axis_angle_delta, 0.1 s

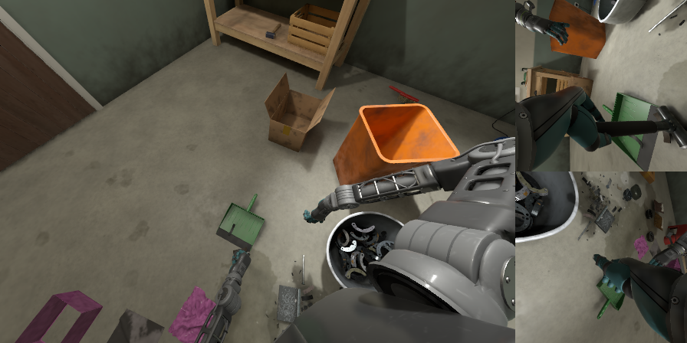R 225 -386 343, 56 -22 -80, -38 79 -49, 0, tips 65 96 80, 23 80 104, 5 84 111, -13 79 106. L 283 23 231, 62 1 -79, -4 100 -1, 13, tips 16 -25 124, 16 -60 127, 7 -45 63, -11 -43 55. Base. Head -38 63. Camera 209 -39 1153, 36 -28 -89, -62 -79 0

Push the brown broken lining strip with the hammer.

right position: 0.1 0.0 0.0; index: 0.0 0.0 0.0; middle: 0.0 0.0 0.0; ring: 0.0 0.0 0.0
left position: 1.7 -0.4 0.3; rotation: 0.71 0.70 0.10 0.1; gripper: 0.0; thumb: 0.2 -3.9 -1.6; index: 1.0 4.8 -3.2; middle: 0.0 0.0 0.0; ring: 0.0 0.0 0.0
base: 0.0 0.0 0.0
head: 0.1 0.0
